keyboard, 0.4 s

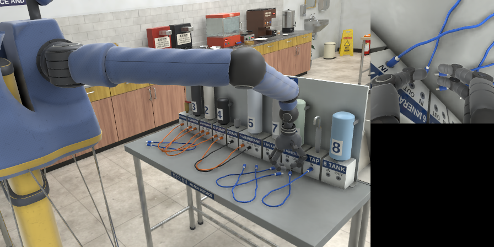R 393 735 1262, 3 100 7, -100 3 0, 21, tips 0 -23 159, 15 21 160, -15 22 160. Camera 788, -3 36 93, 100 8 0

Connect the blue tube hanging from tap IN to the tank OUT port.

> d2 f40 s1 q3 x1
